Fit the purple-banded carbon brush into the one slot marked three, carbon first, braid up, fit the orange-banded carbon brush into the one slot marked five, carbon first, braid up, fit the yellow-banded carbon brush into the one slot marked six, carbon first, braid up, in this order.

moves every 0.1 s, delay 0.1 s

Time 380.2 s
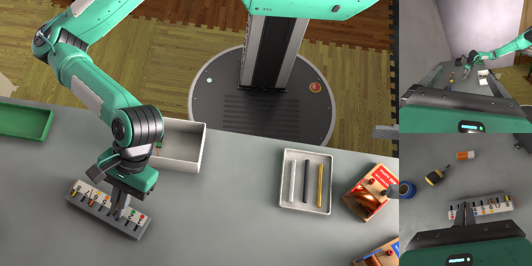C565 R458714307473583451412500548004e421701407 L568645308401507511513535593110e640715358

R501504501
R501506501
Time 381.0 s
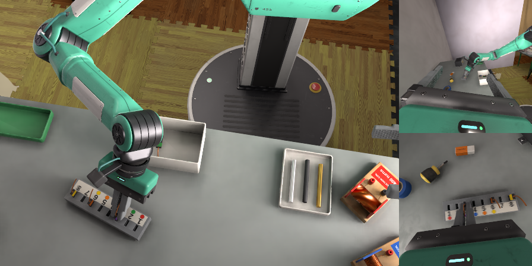C565 R457719307473583451412500548004e421702409 L568645308401507511513535593110e640715358

hold
R501502501500500500510 L501500501
R501501501500500500507
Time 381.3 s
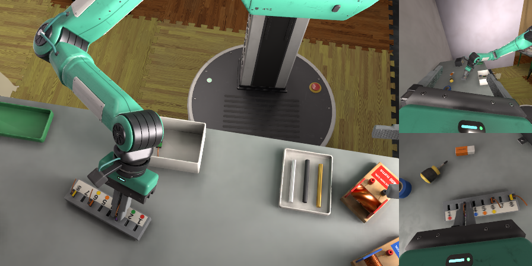C565 R457719307473583451412500548004e421702409 L568645308401507511513535593110e640715358

hold
hold
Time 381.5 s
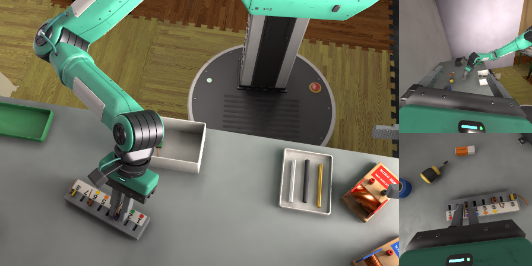C565 R458719307473583451412500548011e421702409 L568645308401507511513535593110e640715358

R500498501
R500492501
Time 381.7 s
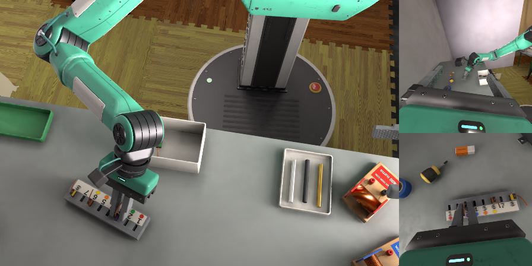C565 R458719307473583451412500548011e421702409 L568645308401507511513535593110e640715358

R500482502
R499472503
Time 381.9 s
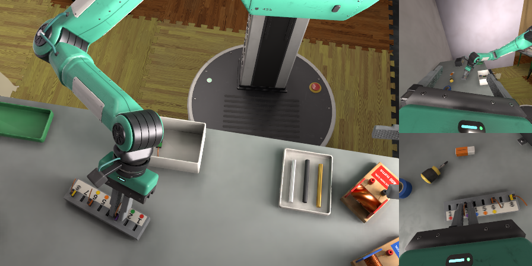C565 R457718306473583451412500548011e421702408 L568645308401507511513535593110e640715358

R493469506e494480487
R483472511e486474498
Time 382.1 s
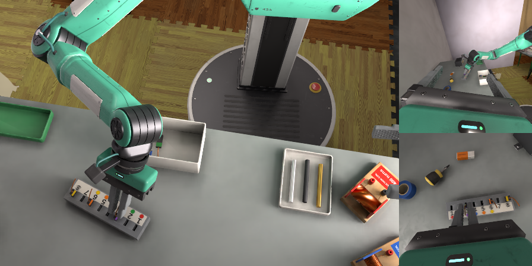C565 R457712307473583451412500548011e420700407 L568645308401507511513535593110e640715358

R473481516
R467493520
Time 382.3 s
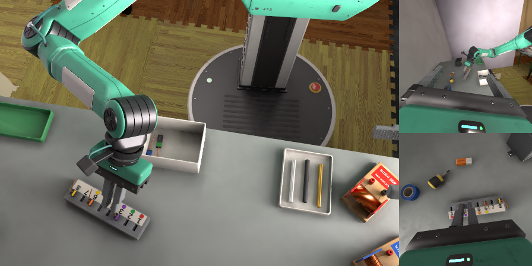C565 R453705309473583450412500548011e414691411 L568645308401507511513535593110e640715358

R472504517
R483510511
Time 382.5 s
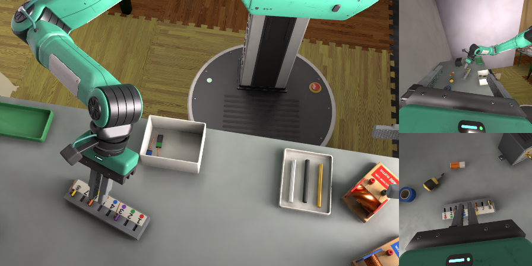C565 R448704312473583451412500548011e411689415 L568645308401507511513535593110e640715358

R494511505
hold
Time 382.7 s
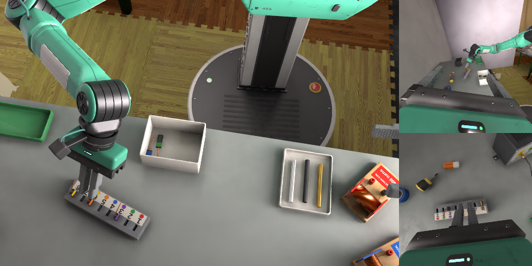C565 R444706315473583450412500548011e409686420 L568645308401507511513535593110e640715358

hold
hold
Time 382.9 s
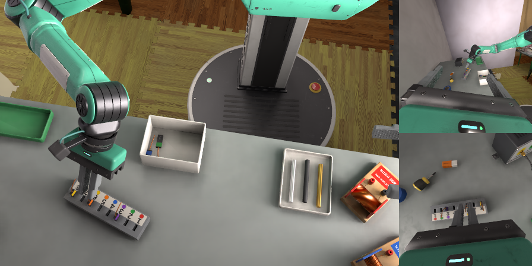C565 R443707315473583451412500548011e409686420 L568645308401507511513535593110e640715358

hold
hold
R500513501
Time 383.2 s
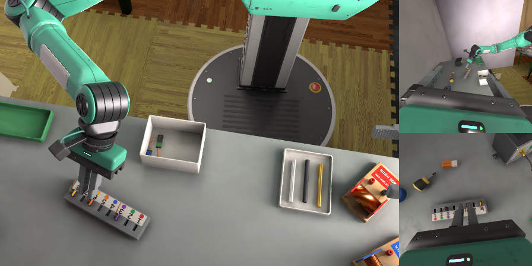C565 R443707315473583451412500548011e409687420 L568645308401507511513535593110e640715358

R499525502
R499527503
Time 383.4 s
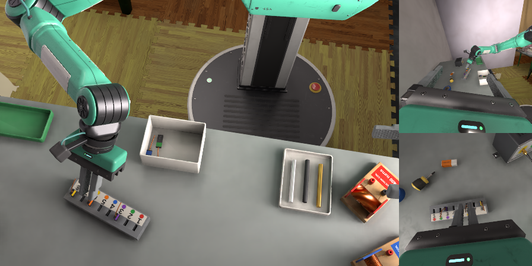C565 R443712315473583451412500548011e409688422 L568645308401507511513535593110e640715358

R500518502
R500511502
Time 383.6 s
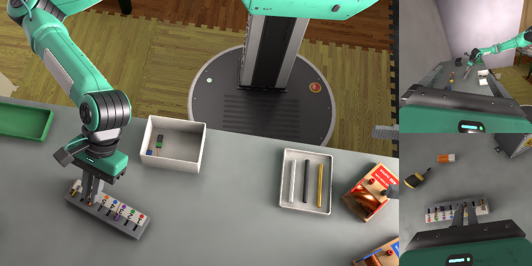C565 R443716315473583451412500548011e409688423 L568645308401507511513535593110e640715358

R500507501
hold
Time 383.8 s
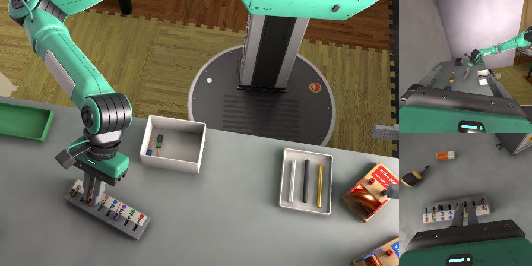C565 R443718315473583451412500548011e409689423 L568645308401507511513535593110e640715358

hold
R500500502
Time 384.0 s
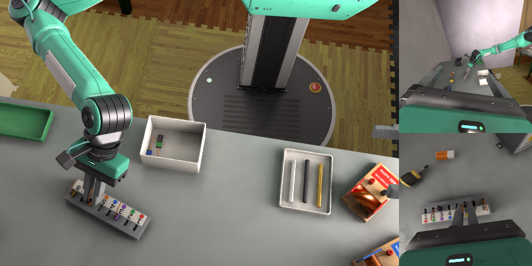C565 R443718315473583451412500548011e410689423 L568645308401507511513535593110e640715358

hold
R500500502500500499489
hold
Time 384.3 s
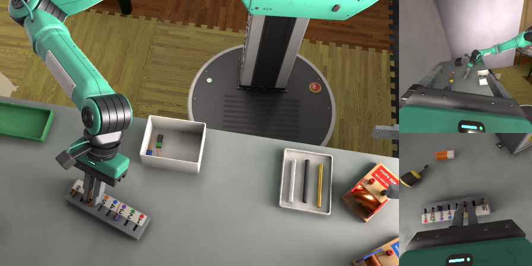C565 R443718315474583451412500548004e409689423 L568645308401507511513535593110e640715358

hold
hold
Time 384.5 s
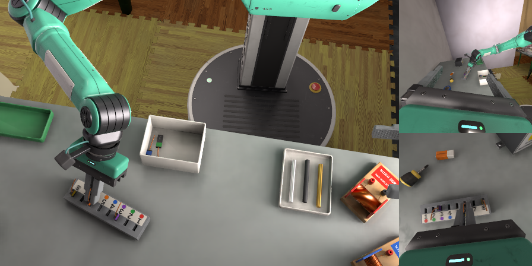C565 R443718315474583451412501548004e409689423 L568645308401507511513535593110e640715358

hold
R500496501
R500491501
R500486502
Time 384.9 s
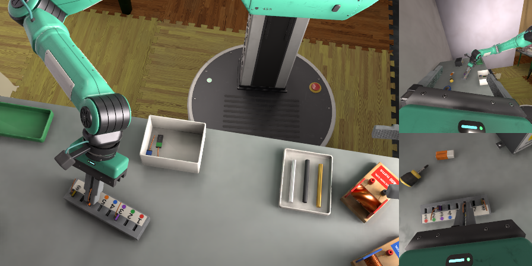C565 R443718315474583451412501548004e409689423 L568645308401507511513535593110e640715358

R502485501
R508488497
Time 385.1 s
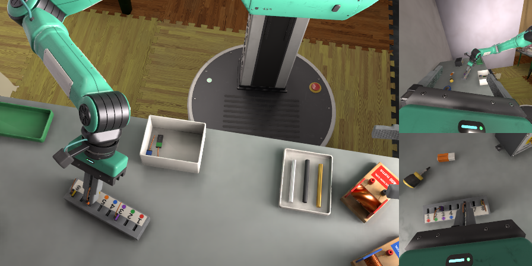C565 R443715315474583451412501548004e409688423 L568645308401507511513535593110e640715358

R514494494
R513501494
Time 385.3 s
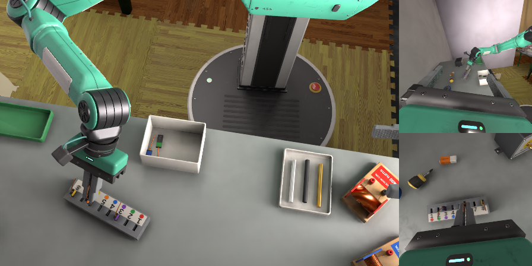C565 R445712314474583451412501548004e411690419 L568645308401507511513535593110e640715358

R508506497
hold
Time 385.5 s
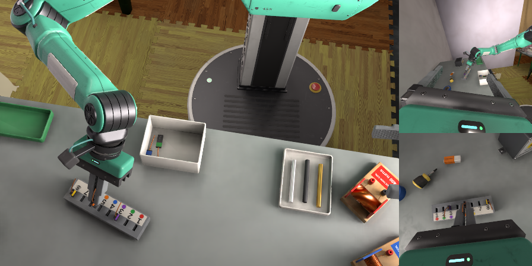C565 R447712313474583451412501548004e411691418 L568645308401507511513535593110e640715358

R501502502
hold
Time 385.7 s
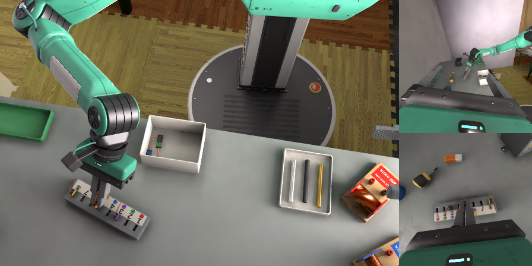C565 R448713312474583451412501548004e412691417 L568645308401507511513535593110e640715358

hold
R500502501
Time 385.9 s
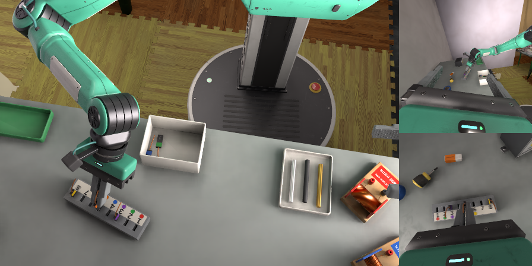C565 R448713312474583451412501548004e412691417 L568645308401507511513535593110e640715358

R500504502500500501500
R501505502
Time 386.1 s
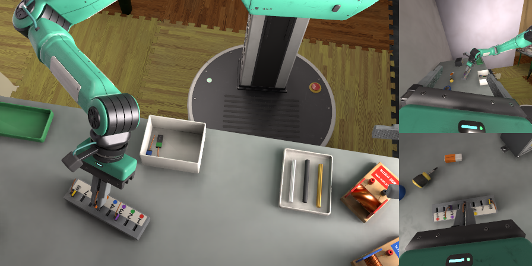C565 R448714312474583451412501548004e412691417 L568645308401507511513535593110e640715358

R501506502
R500508501
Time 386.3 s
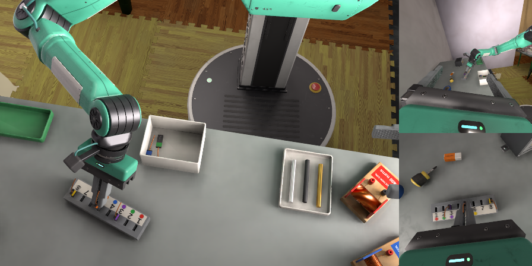C565 R448715312473583451412500548004e412692417 L568645308401507511513535593110e640715358

R500509502
R500507502
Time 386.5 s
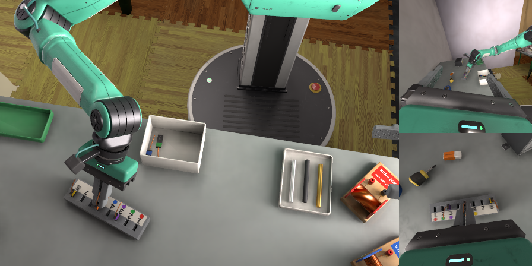C565 R448717312473583451412500548004e412692418 L568645308401507511513535593110e640715358

R501505501
R500503501
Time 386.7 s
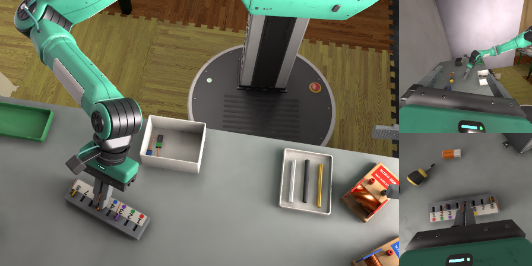C565 R448718312473583451412500548004e412693418 L568645308401507511513535593110e640715358

hold
hold
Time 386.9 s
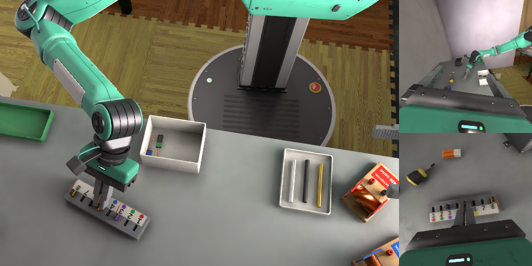C565 R448718312473583450412500548004e412693418 L568645308401507511513535593110e640715358

R500501502500501500510
R500501502500501500507
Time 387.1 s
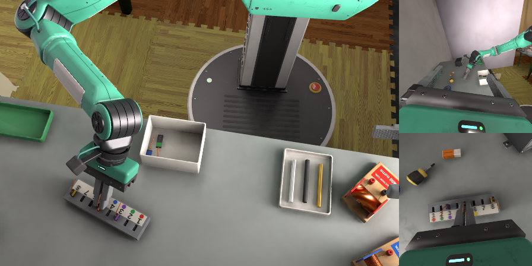C565 R448718312473583451412500548004e412693418 L568645308401507511513535593110e640715358

hold
hold
